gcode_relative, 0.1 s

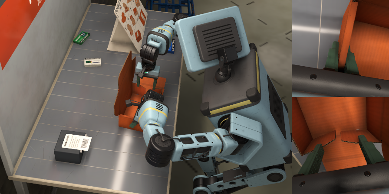R 495 -110 886, 2 0 -100, 100 -3 2, 69. L 519 114 837, 41 -4 -91, -9 -100 0, 9. Base. Camera 338 1303 2213, 8 -71 -70, -98 -17 6

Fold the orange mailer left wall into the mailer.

T1 G91 G1 X0.0 Y0.0 Z0.0 A0.0 B0.0 C0.0 S69.6
T2 G91 G1 X0.0 Y0.0 Z-6.0 A0.0 B0.0 C0.0 S7.5
